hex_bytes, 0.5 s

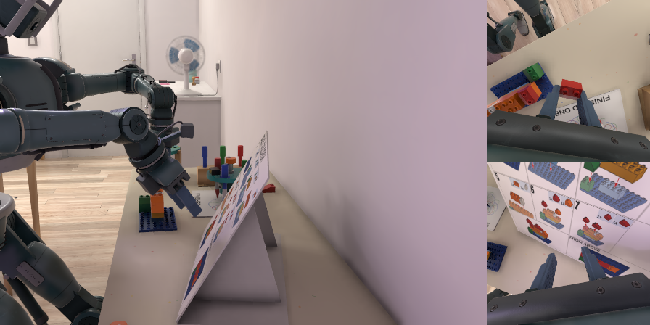R -106 318 921, 47 82 34, 58 0 -81, 44. L -231 367 1377, -2 100 1, 48 0 88, 31. Base. Camera 473, 0 24 97, 100 -2 0

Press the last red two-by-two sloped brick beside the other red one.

80080080080080080098E7015E96767F3795E6FFF3800800800
